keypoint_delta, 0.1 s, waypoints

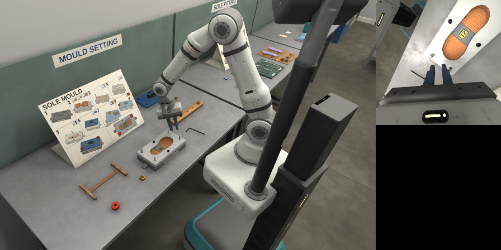R -16 789 918, 25 97 -6, -97 24 -7, 17. Base. Camera 885, 4 64 77, 100 -6 0

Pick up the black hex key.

R522509529527486498534491477 B501500500
